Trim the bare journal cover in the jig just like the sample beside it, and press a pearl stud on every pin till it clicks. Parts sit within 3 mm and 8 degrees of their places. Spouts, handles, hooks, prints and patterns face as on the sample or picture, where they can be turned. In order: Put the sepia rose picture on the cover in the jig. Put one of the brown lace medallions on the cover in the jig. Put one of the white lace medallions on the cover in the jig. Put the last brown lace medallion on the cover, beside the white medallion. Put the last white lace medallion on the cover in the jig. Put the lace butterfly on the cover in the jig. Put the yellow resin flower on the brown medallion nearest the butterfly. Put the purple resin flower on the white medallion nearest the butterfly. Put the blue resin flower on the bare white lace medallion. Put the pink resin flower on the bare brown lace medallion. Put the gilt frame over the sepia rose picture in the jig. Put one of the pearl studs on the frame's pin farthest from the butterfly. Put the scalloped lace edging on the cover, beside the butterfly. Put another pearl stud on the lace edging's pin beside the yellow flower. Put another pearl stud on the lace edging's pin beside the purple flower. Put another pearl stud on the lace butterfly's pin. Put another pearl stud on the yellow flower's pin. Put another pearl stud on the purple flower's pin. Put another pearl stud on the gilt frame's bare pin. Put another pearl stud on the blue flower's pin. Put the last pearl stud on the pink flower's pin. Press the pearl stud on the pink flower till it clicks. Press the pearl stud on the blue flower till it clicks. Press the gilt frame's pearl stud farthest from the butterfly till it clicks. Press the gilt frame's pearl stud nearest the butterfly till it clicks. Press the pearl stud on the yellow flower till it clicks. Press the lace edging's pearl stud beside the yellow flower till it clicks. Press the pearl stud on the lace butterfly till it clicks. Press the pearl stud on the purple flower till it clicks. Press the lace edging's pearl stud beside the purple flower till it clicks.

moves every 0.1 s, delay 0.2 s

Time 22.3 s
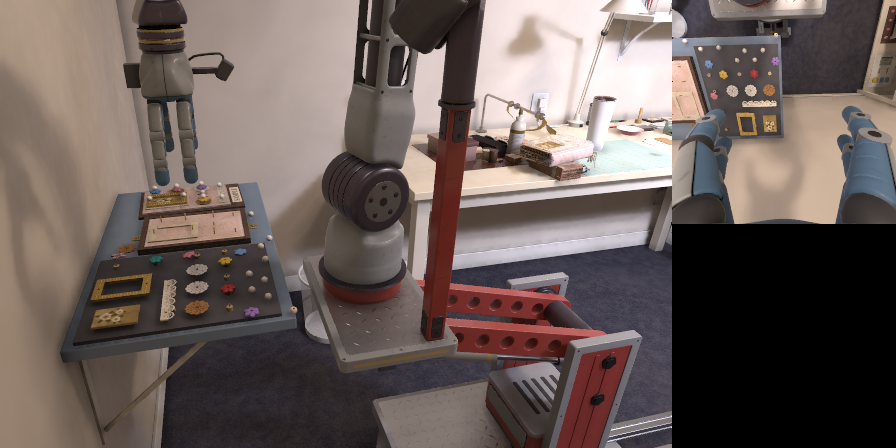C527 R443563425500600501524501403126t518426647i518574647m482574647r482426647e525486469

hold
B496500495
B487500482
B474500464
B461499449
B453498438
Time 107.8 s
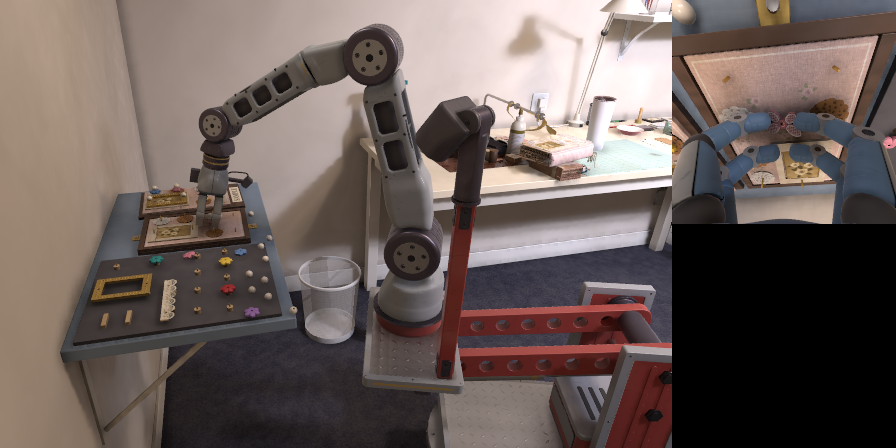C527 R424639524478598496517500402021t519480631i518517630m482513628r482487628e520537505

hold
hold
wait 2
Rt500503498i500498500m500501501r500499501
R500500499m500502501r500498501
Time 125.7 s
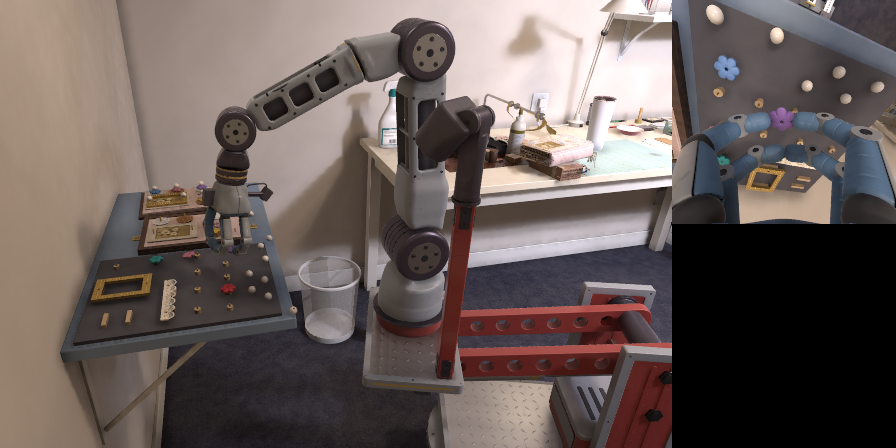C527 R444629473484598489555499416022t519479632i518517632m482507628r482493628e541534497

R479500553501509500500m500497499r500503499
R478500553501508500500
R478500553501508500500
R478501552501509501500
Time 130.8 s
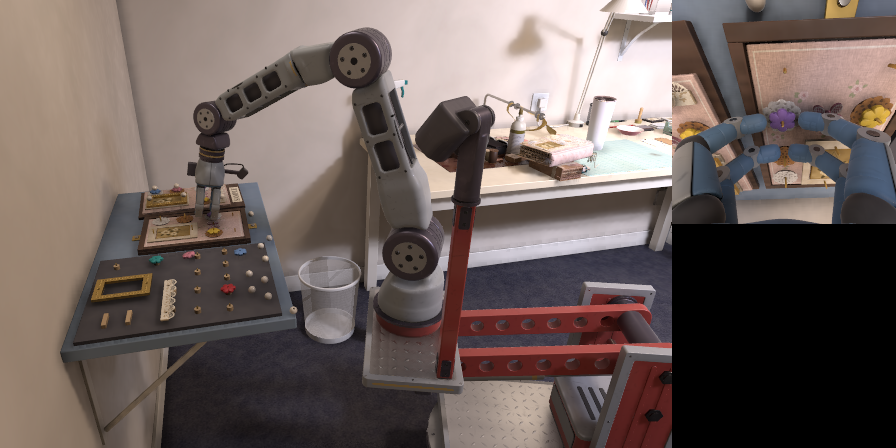C527 R420638535482598496523500403033t518475631i518523632m482514629r482486629e514540509

R500488500t500502500
R502482496500498500500
R505479491500495501500
R511483480500490500500
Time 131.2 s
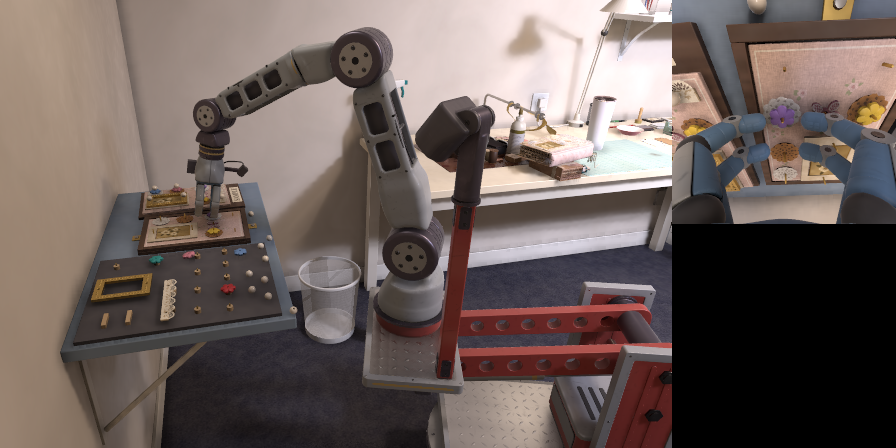C527 R421636535482598496523500403034t518475631i518525631m482524630r482476631e515539509

R517492469500486500500
R521498462500483500500
R522499461500482500500
R522500460500482500500
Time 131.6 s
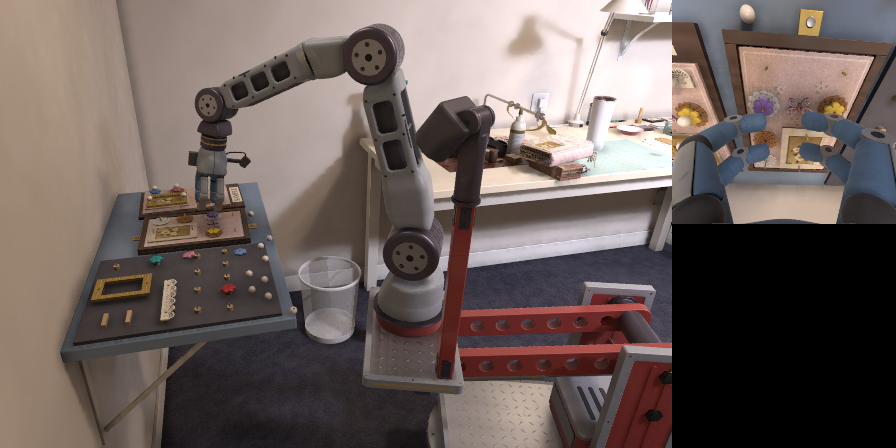C527 R425629527482598493536500407034t518476631i518525631m482524631r482476631e522537506

R522500460499483500500
R522500460499483500500
R521500461500482499500
R521500462500483500500
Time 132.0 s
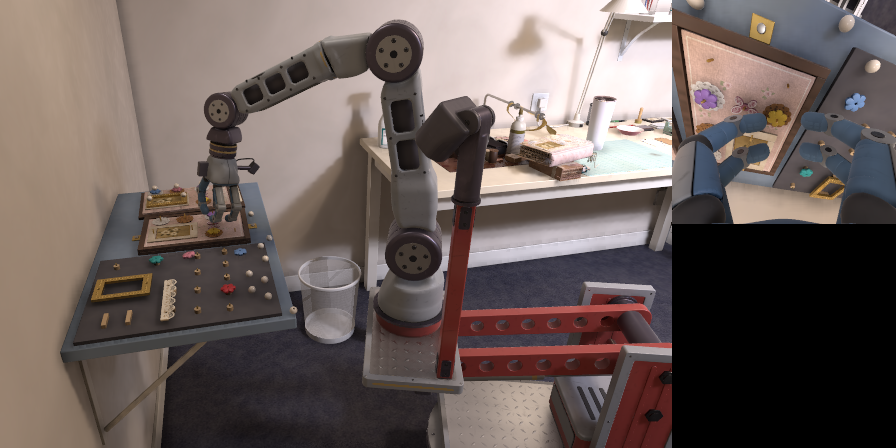C527 R434629510484598489558501419034t518476631i518525631m482524631r482476631e531535501

R520502464499484500500
R515507472499487500500
R509513482500491499500
R505513492500495499500
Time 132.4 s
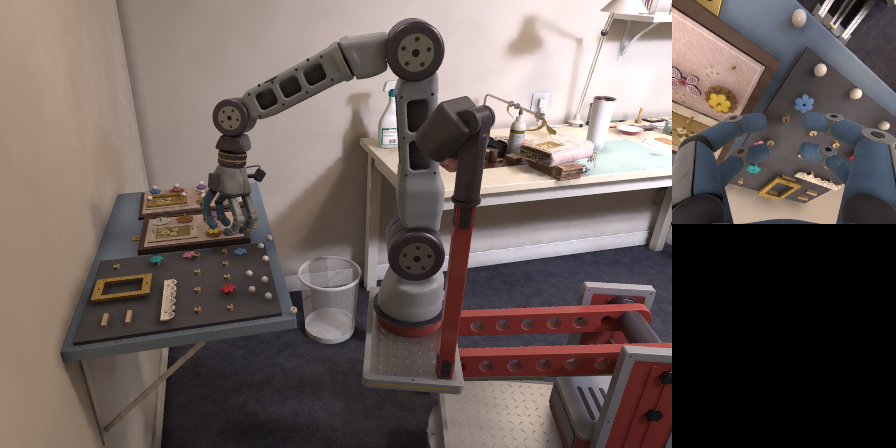C527 R443629493487598486577501436034t518476631i518525631m482524631r482476631e539534499

R502509497
R500505500
hold
hold
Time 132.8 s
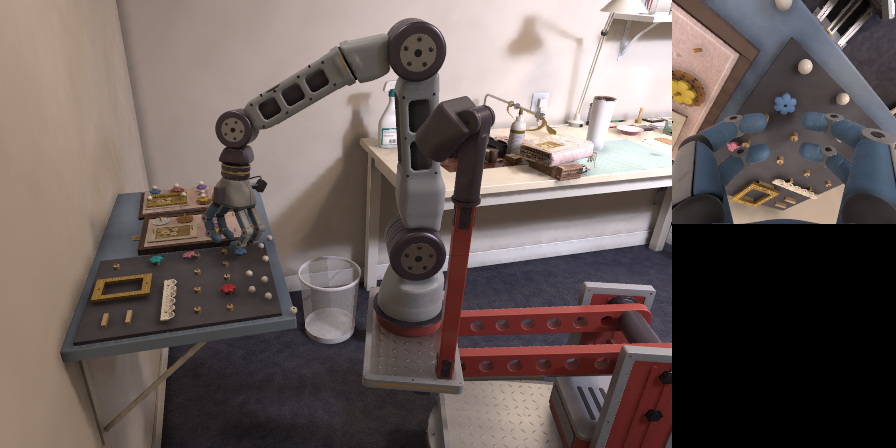C527 R445634488489598485582500443034t518476631i518525631m482524631r482476631e538534498

hold
hold
R501507500
R502512500
R502513500
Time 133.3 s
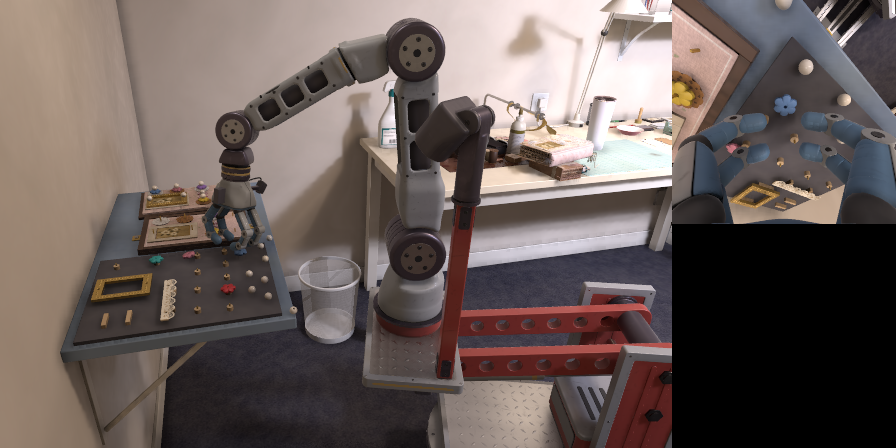C527 R445635488489598485582500443034t518476631i518525631m482524631r482476631e538534499

R501510500
R500508500
R500505500
R500504500
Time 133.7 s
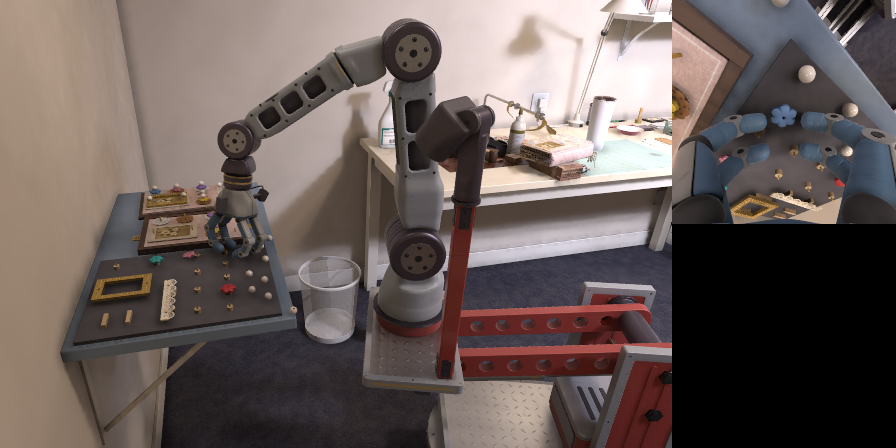C527 R446640488489598485582500443034t518476631i518525631m482524631r482476631e536534498

R500503500
hold
Ri500499500
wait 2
R500502500t500504500i500496500m500497500r500503500
Rt500507500i500493500m500493500r500507500
Rt500510500i500490500m500490500r500510500
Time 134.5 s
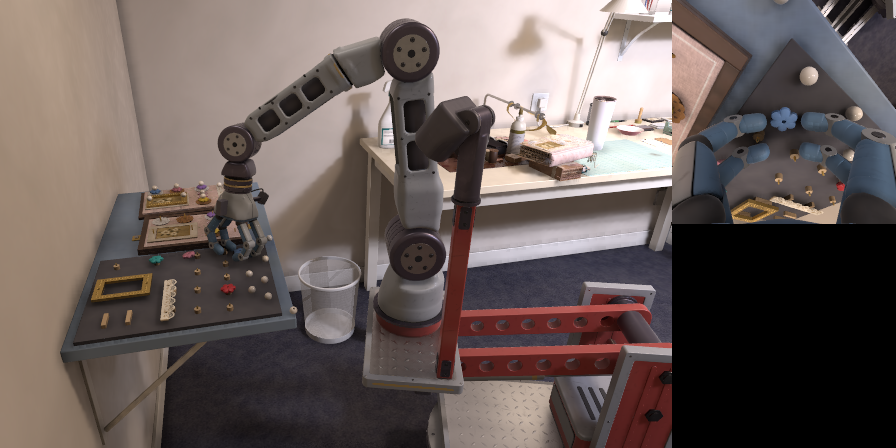C527 R446641488489598485582500443034t518476631i518525631m482524631r482476631e536535498

R500502500t500504500i500494500m500496500r500504500
Rt500499499i500497498m500498498r500502498
Rt500499498i500496497m500499498r500501498
Rt500502499i500494498m500496498r500504498
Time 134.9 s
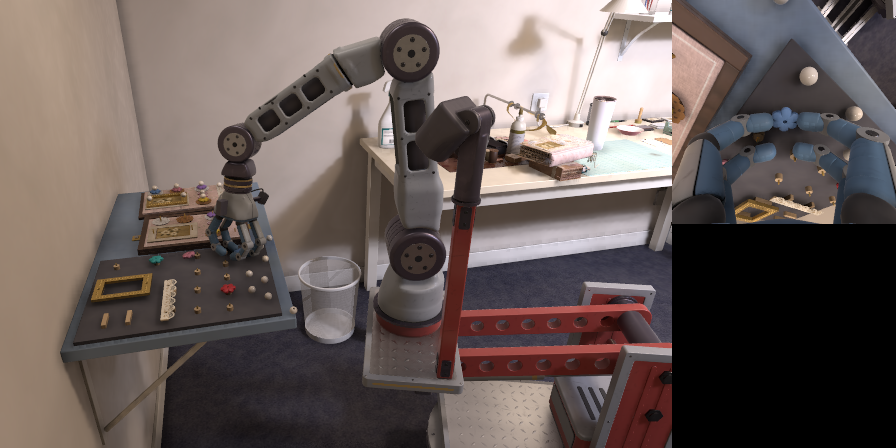C527 R446641488489598485582500443023t518482631i518521631m482516631r482484631e536535498

hold
hold
Rt500504499m500498500r500502500
R500497500i500494499
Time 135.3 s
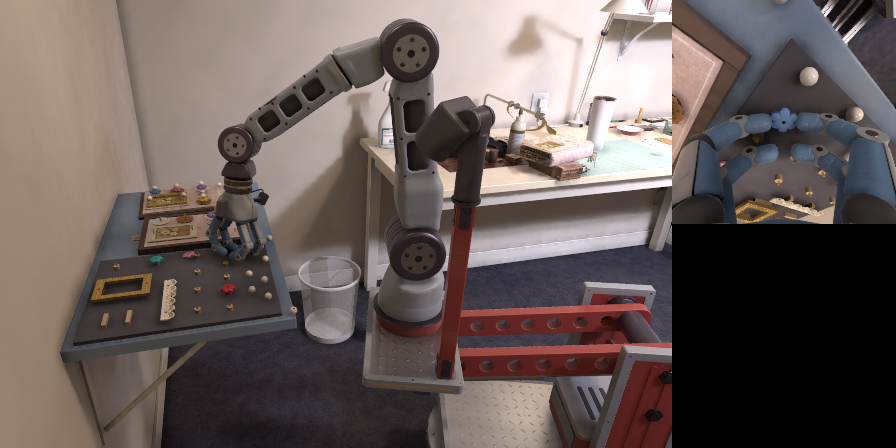C527 R446642488489598485582500443023t518481630i518519630m482514629r482486629e535535498

R500491500
R500481500t500505499i500493498m500498500r500502500
R498475502500501501500m500499500
R486478510500505501500t500504499i500494498r500500501
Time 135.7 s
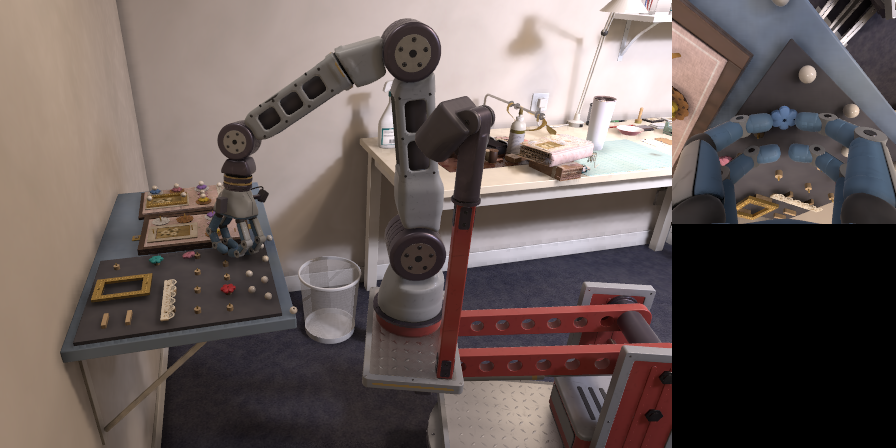C527 R446639488489598485582500443021t518482630i518519631m482512628r482488628e536534498

R471485519499509500500m500501500r500499500
R461493525499511499500i500494497
R458497527500511500500
R457500528501511500500
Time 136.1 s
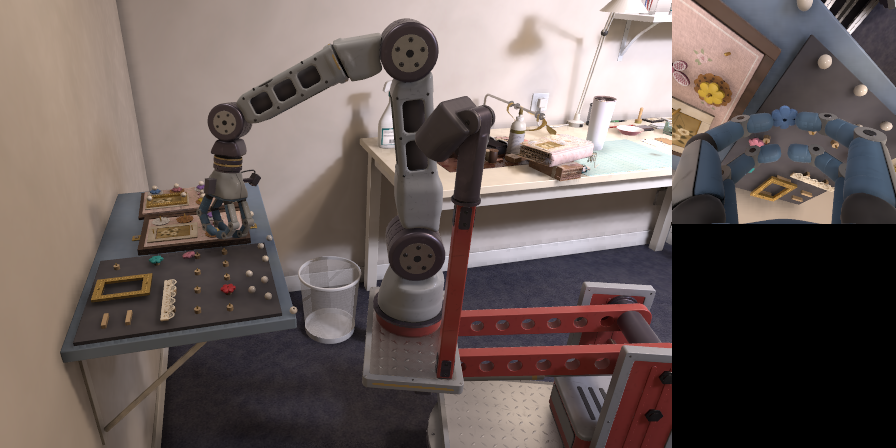C527 R438631494487598485577500436021t518482631i518519631m482511628r482489629e535535499

R457500528500511500500i500493497m500499500
R457501528500512500500t500503498i500494497
R458500528500512501500
R457500528500511501500t500504498i500493497r500501500
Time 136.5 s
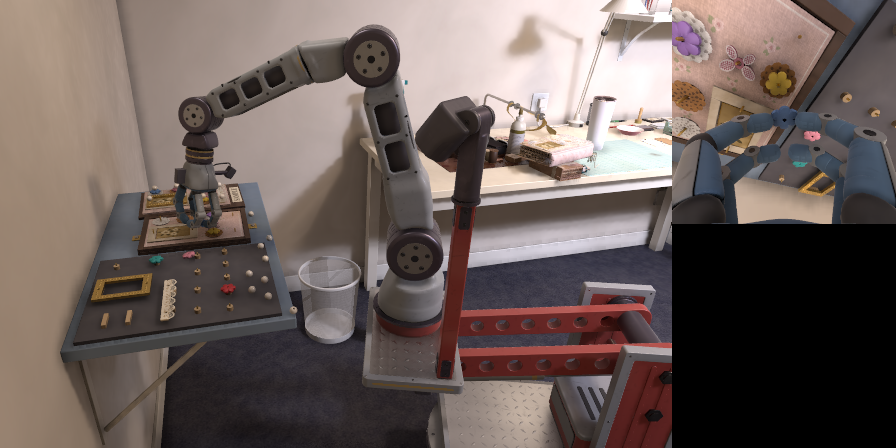C527 R420631506486598487565499424021t518482631i518519631m482512628r482488628e519538502

R458500528500511500500t500503499i500494497m500501500
R459501527501511500500
R463501525501510501500
R470504520500508501500r500499500
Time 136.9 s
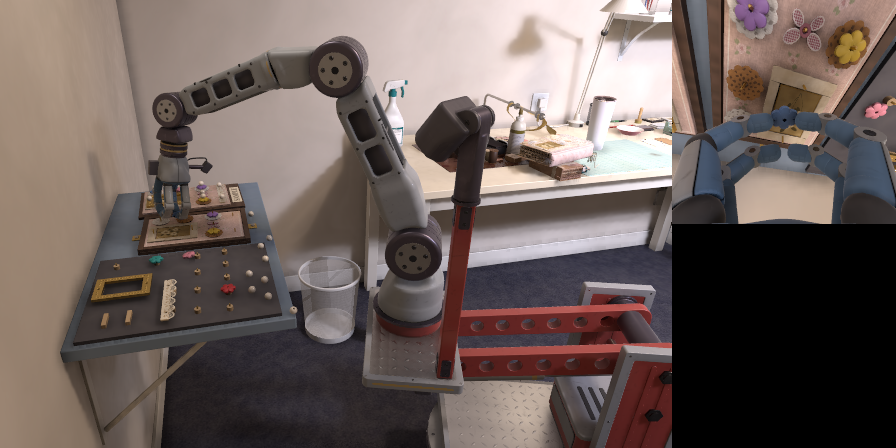C527 R402631518484598490551499414021t518482631i518519631m482511628r482489628e503543506

R477506515500507501500
R487506508
R495505503500502500500
R499503501
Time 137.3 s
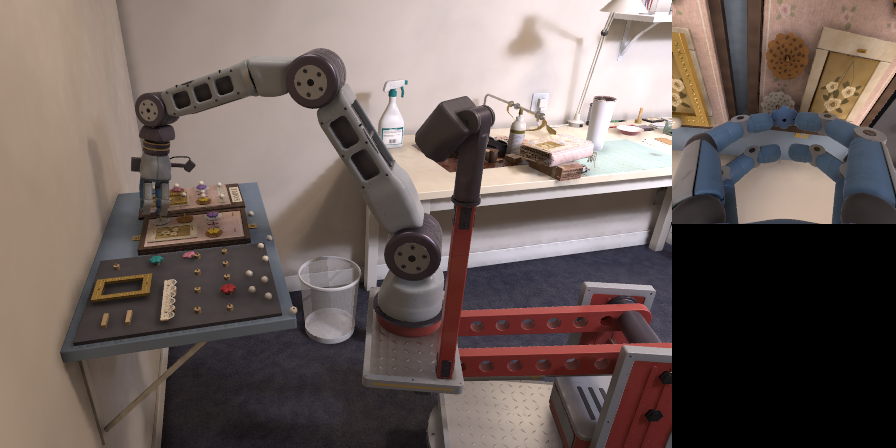C527 R390632526482598492541500409021t518482631i518519631m482512628r482488629e492550510

hold
hold
hold
hold
R499500500500504500500
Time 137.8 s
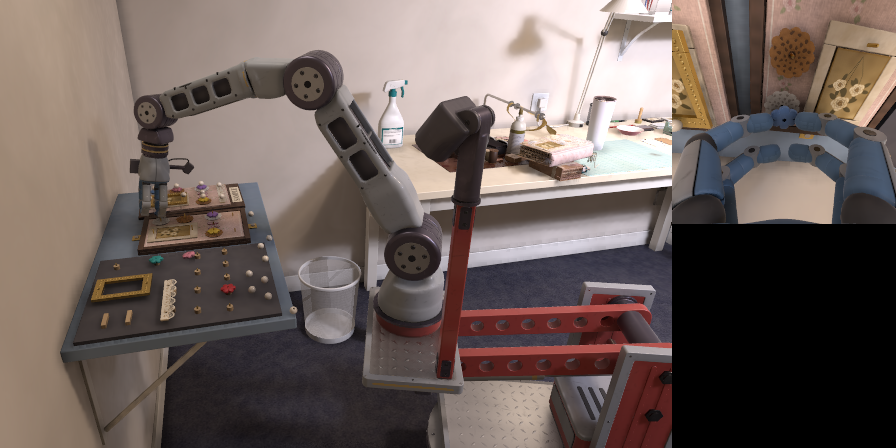C527 R390633527483598492540500409021t518482631i518519631m482512628r482488629e490551511

R498502502500511500500
R498503503500513500500
R499503502500508500500
R500503500
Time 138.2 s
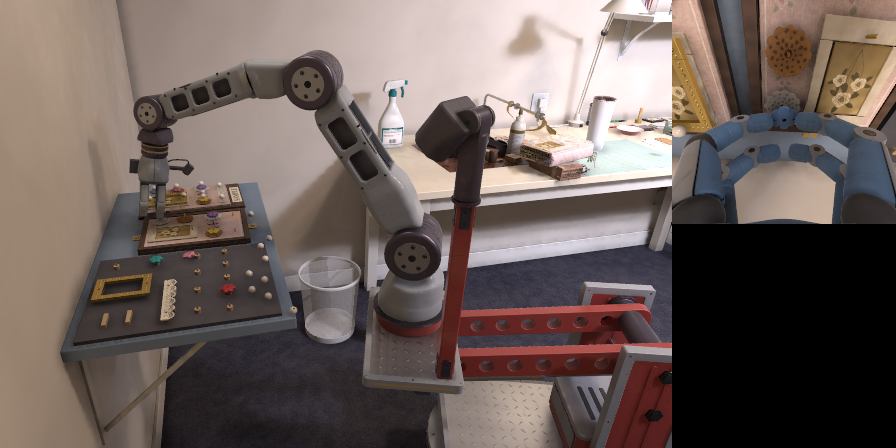C527 R389634527482598494531500405021t518482631i518519631m482512628r482488629e490551511

R500504499
R500505500
R500506500
R500506500
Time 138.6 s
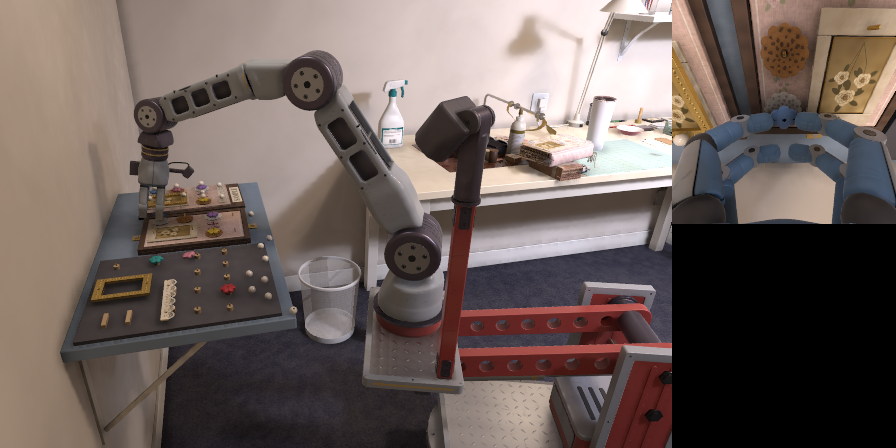C527 R389635527481598494527500404021t518482631i518519631m482512628r482488629e490551511

R500506500
R500505500
R500505500
R500504500
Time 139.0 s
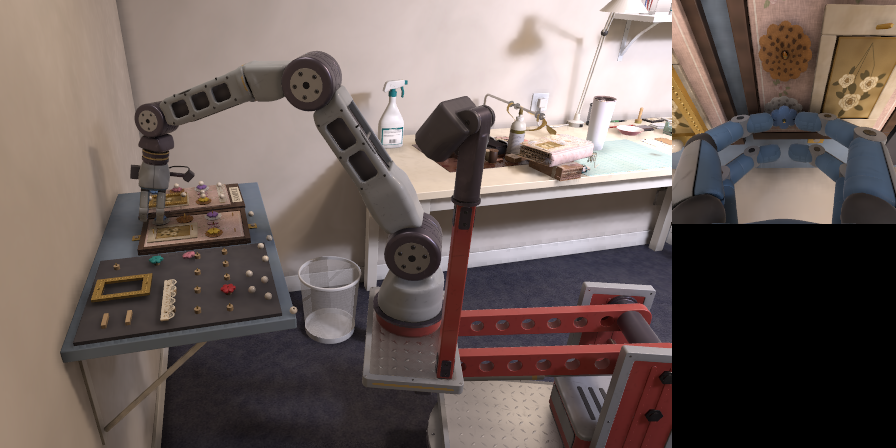C527 R389638528481598494527500404021t518482631i518519631m482512628r482488629e490551511

Ri500493497m500499500r500501500
R500503500t500505498r500502499
Ri500492497m500497499
R500500500t500506497i500491496m500497498r500503498
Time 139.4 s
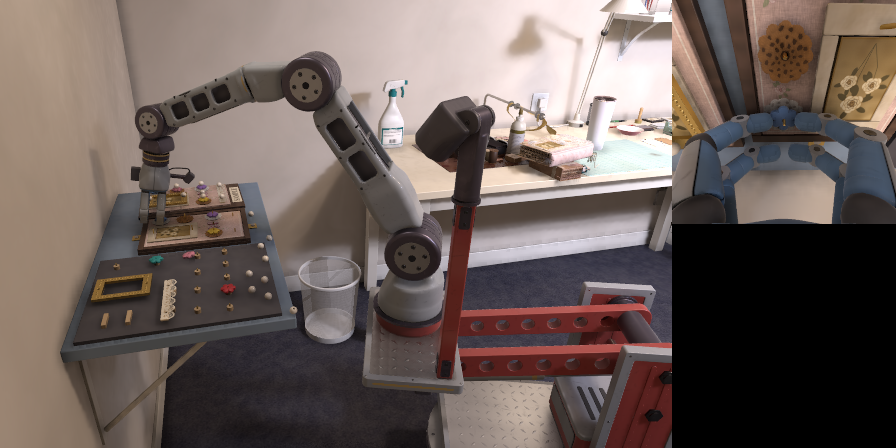C527 R389639528481598494527500404021t518482631i518519630m482511628r482489628e489551511

Rt500507497i500490496m500497498r500503499
hold
Rm500499500
hold
hold
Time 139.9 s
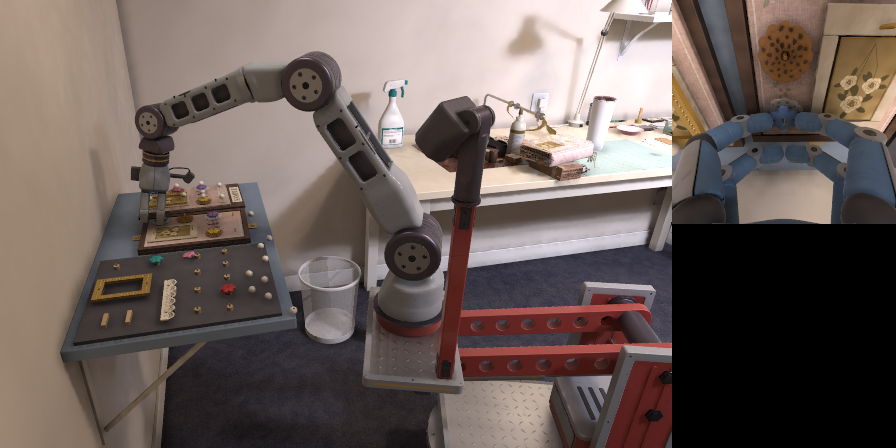C527 R389639528482598494527500404021t518482631i518519630m482508627r482492627e489551511

Rt500506497i500491497
R500500500t500502499i500496499
Rt500499500i500499500
Ri500501500m500501500r500499500
Rt500499500m500502500r500498500
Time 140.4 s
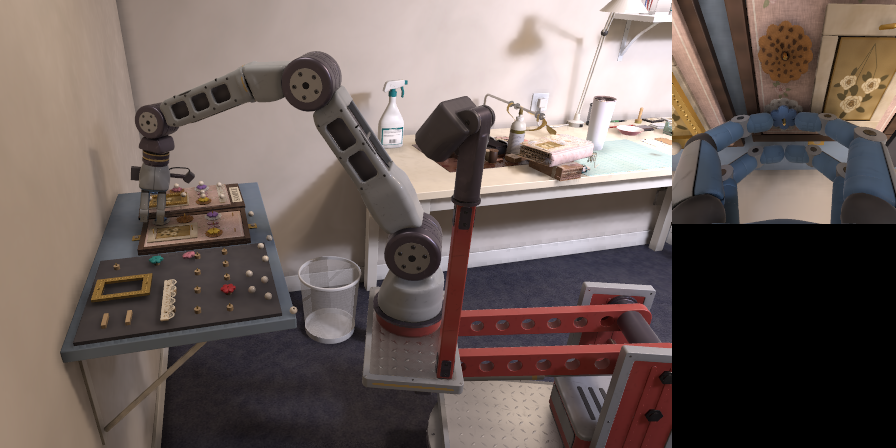C527 R389638528482598494527500404021t518482631i518519631m482508627r482492627e489551511

Rt500499500i500502500
Rt500497500i500503500m500503500r500497500
Rt500494500i500507500m500508501r500492501
R500499500t500494501i500507500m500512503r500487503
R500497500t500495501i500504500m500511503r500488503
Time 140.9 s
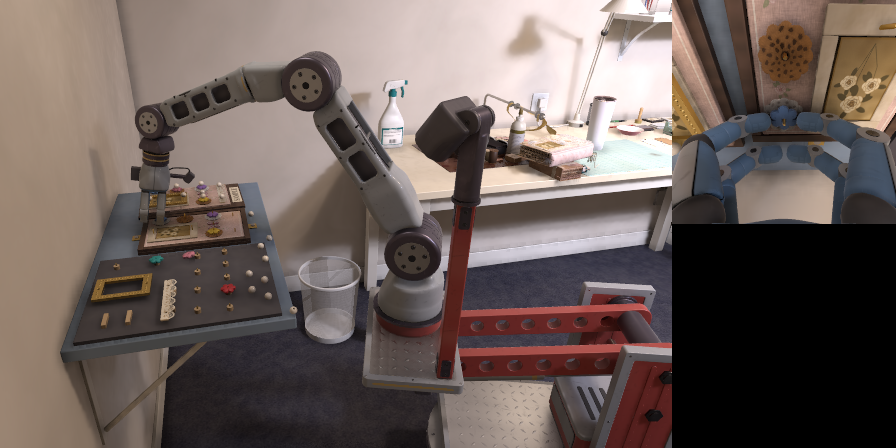C527 R389639528482598494527500404027t518479631i518521631m482511627r482490627e489551511

R500491500t500498499i500501500m500508502
R501485498t500501499i500499500r500496501
R507483490500504500500t500502499i500498500
R514485480499508500500m500501501
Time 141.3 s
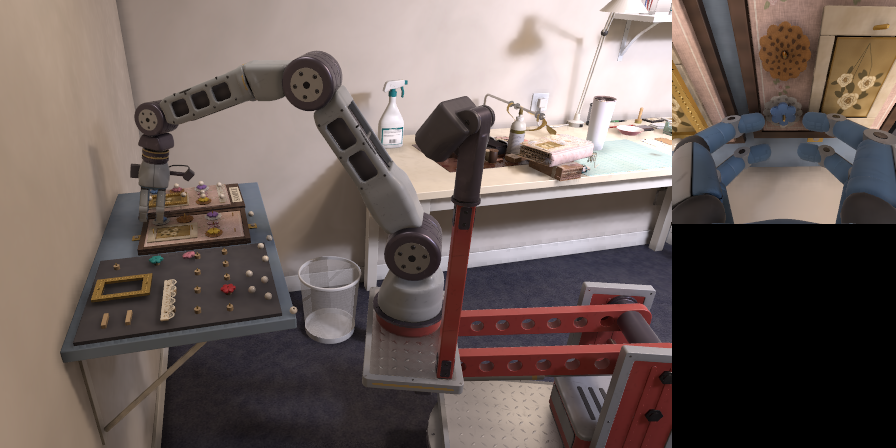C527 R389636527481598494527500404037t518474631i518526631m482523630r482477630e490551511

R524490467498512500500
R530496458498515499500
R533499453498516499500
R533501453497516499500
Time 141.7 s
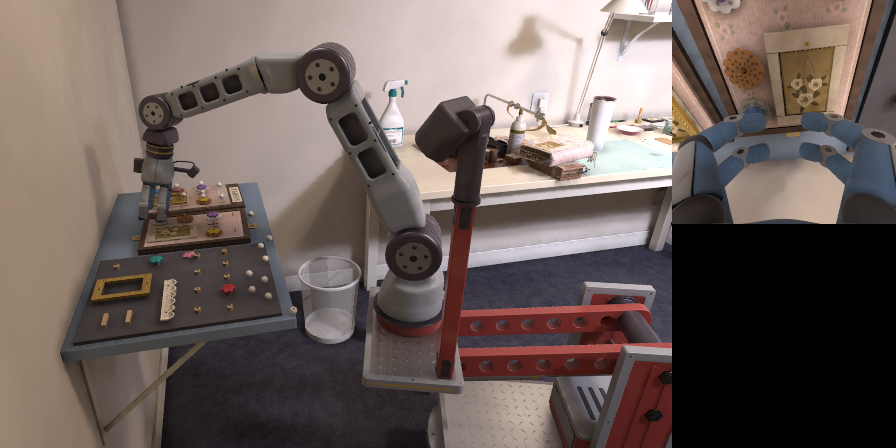C527 R396631517480598495514498401033t518475631i518525631m482524631r482476630e497546507

R533500456497515500500
R530501459498514500500
R524505467498511500500
R517509477498508499500
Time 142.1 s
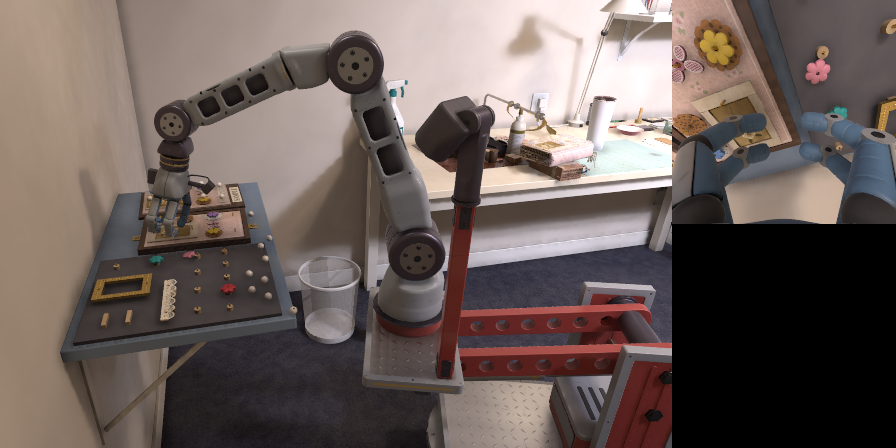C527 R410631498479598497491495401033t518476631i518525631m482524631r482476630e511540499

R509509488499505499500
R503507495
R500504499
hold
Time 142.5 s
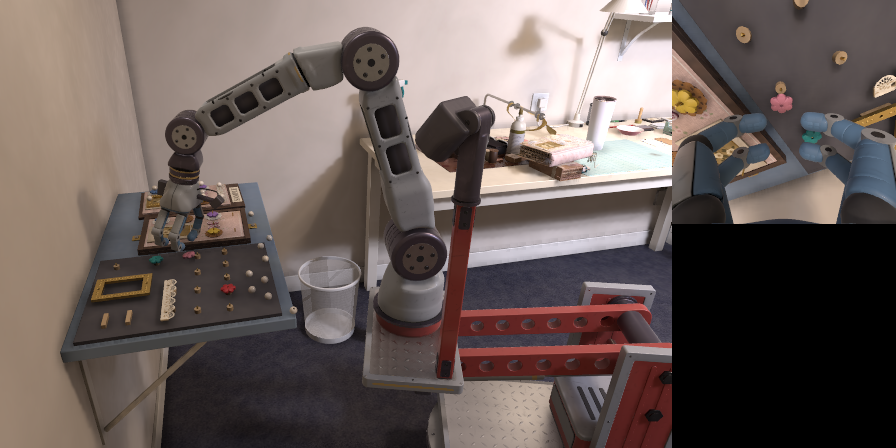C527 R416634489479598498481494402033t518476631i518525631m482524631r482476630e517538496

hold
hold
hold
R500503501502505503500
R501505502505509506500
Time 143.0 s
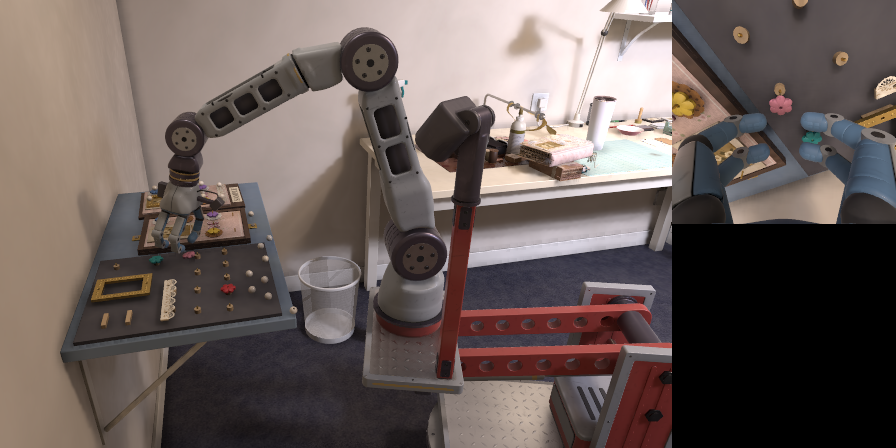C527 R416635489480598498481494402033t518476631i518525631m482524631r482476630e516538496

R501506502507511507500
R501506502506510506500
R501507501504507504500
R501507501502504502500
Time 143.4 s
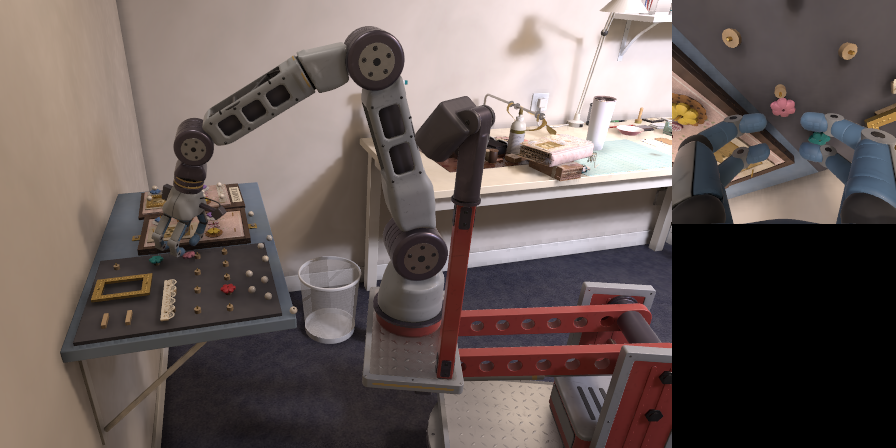C527 R416637490472596508469499405033t518476631i518525631m482524631r482476630e518538495

R500507500
R500505500
R500503500
R500502500
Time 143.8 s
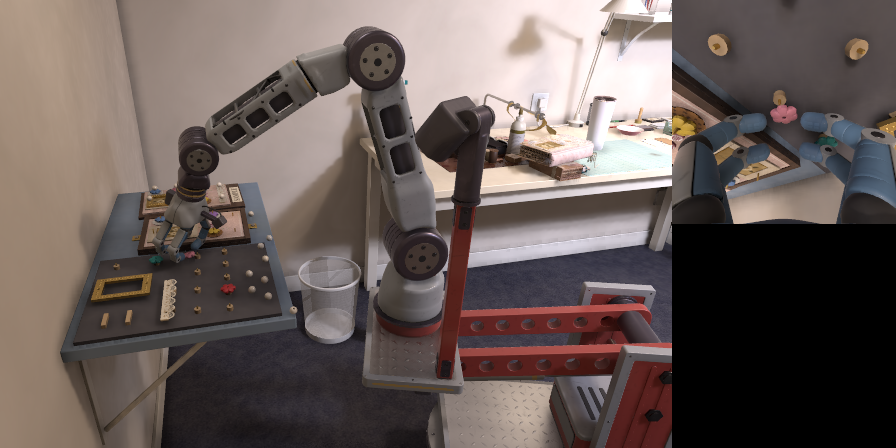C527 R416639490470595512464500407033t518476631i518525631m482524631r482476630e518538495

hold
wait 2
R500501500t500503500i500497500m500496500r500503500
Rt500507500i500493500m500493500r500507500
R500501500t500510500i500490500m500490500r500510500
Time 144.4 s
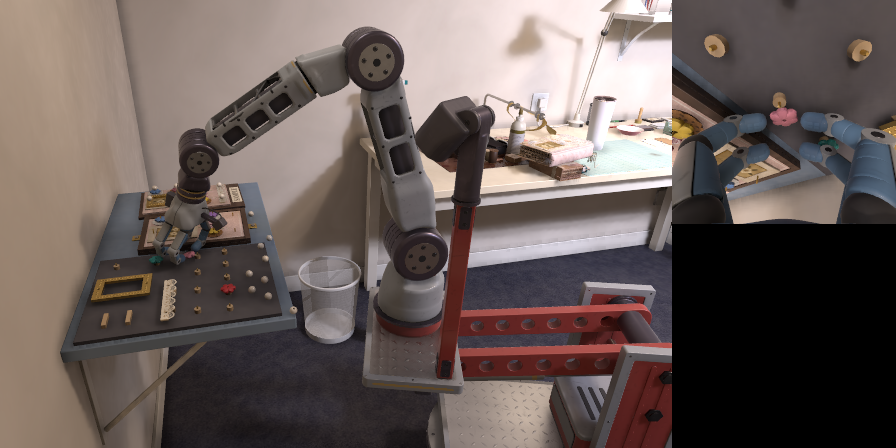C527 R416640490470595512464500407033t518476631i518525631m482524631r482476630e518538495

Rt500509500i500493500m500495500r500505500
Rt500496500i500501500m500495500r500505501
Rt500497498i500497498m500498499r500501499
Rt500500497i500493496m500495497r500504497
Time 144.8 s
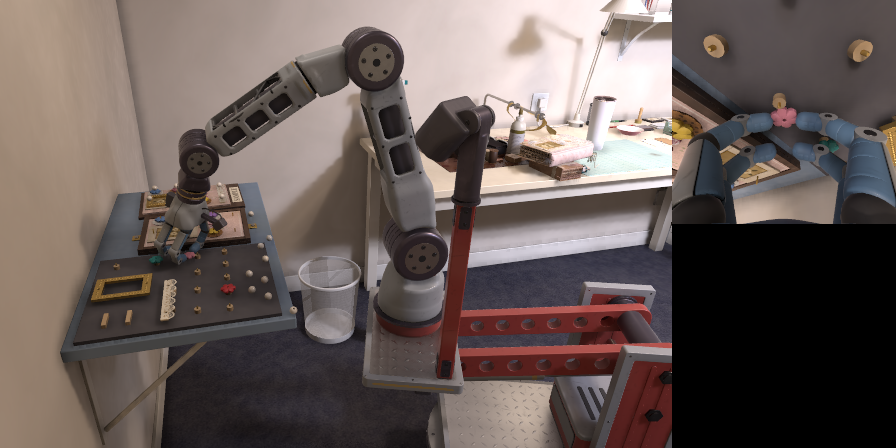C527 R416640490470595511464500407021t518482632i518520632m482516631r482484630e518538495

Rt500504498i500492497m500495497r500505497
hold
Rt500505498i500493498m500496499r500504499
R500496500t500506498i500492498m500496499r500503499
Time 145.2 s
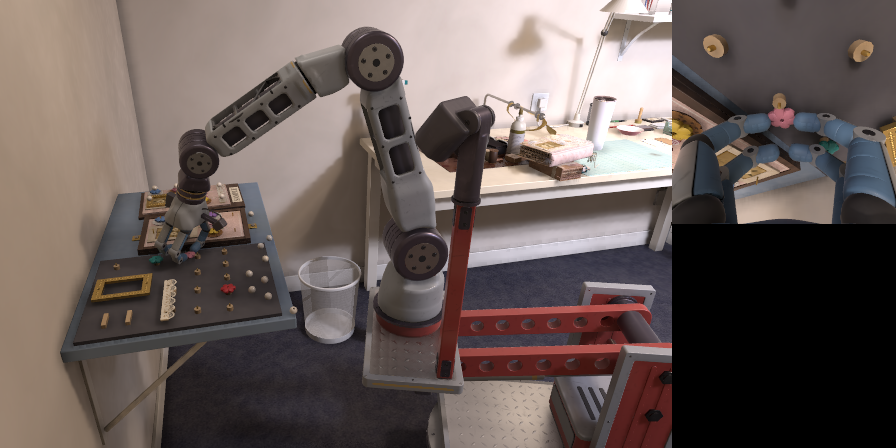C527 R416640490470595511464500407022t518480630i518517630m482511629r482488628e518538495

R500490500t500507497i500491497m500496499r500504499
R500482500t500508497i500490496m500497499
R499476502500499501500
R495477515501495503500
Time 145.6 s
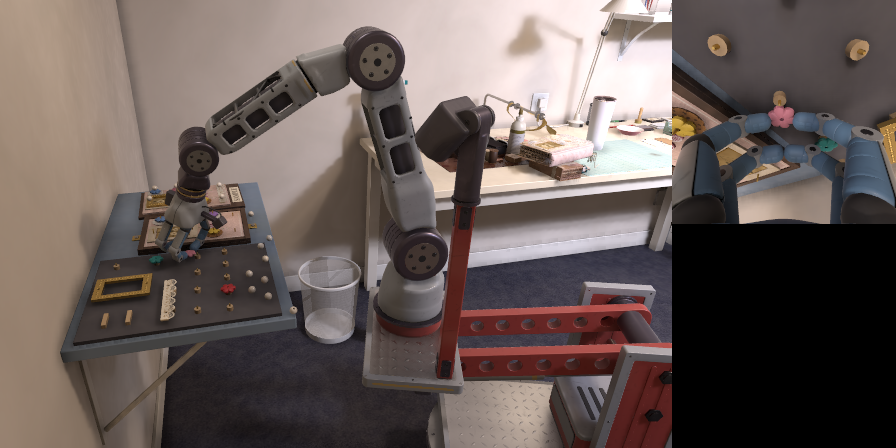C527 R416639490470595512464500407021t518480631i518517631m482507627r482492627e519538495

R491482529502491504500
R487491540502488505500
R485496546501487506500
R485500549501487507500
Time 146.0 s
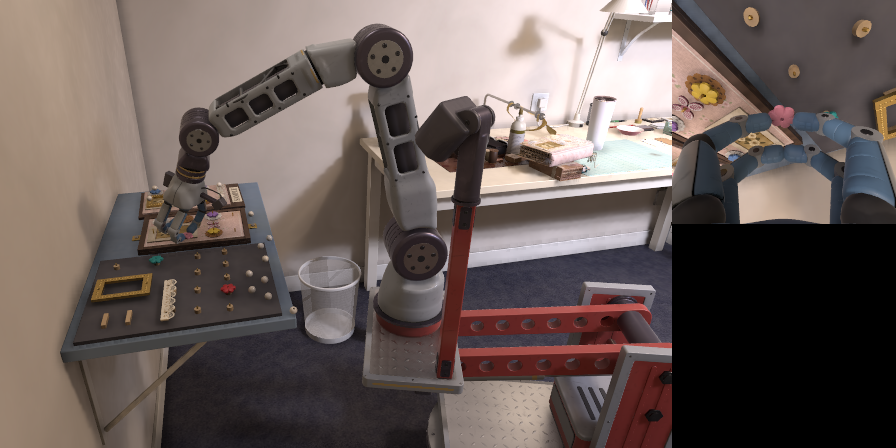C527 R414630496467594511471500404020t518481632i518517631m482507627r482493627e523537497

R485500548501487507500
R486501546501487506500
R486501542501488506500
R489504534501490505500
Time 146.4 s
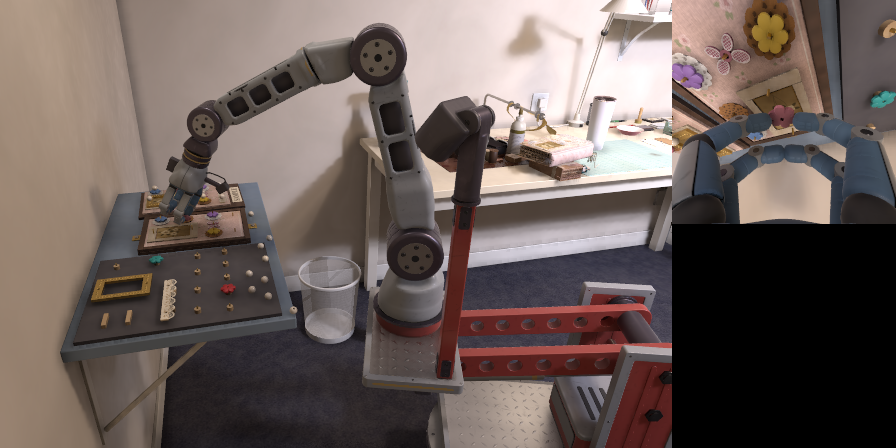C527 R408629516457590504490500401020t518481632i518517631m482507627r482493627e522537502

R492507525501493504500
R496509513500496502500
R499506504500498501500
R500504501t500508495m500498499r500502499
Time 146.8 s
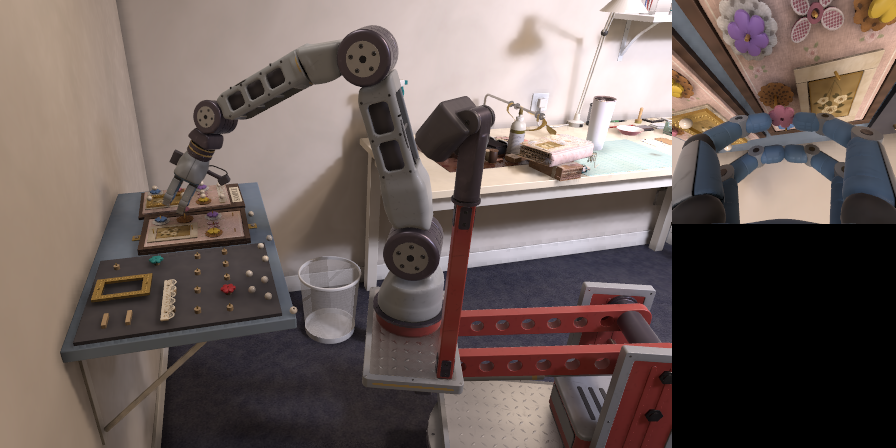C527 R403630531451587498504500400020t518481632i518517631m482507627r482493627e517538507

hold
hold
hold
hold
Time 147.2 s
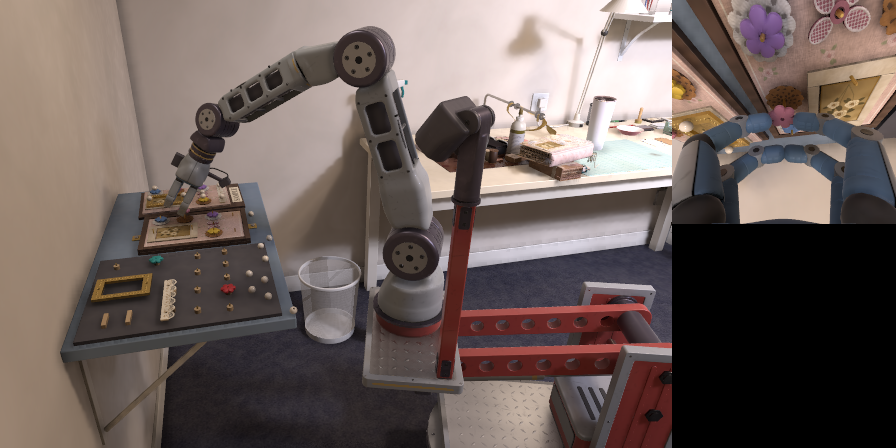C527 R403632532450587497506500400020t518481631i518517631m482506627r482493627e516539508

R500500499501501498500
R499501498503503493500
R498502498504505489500
R498502499505505487500
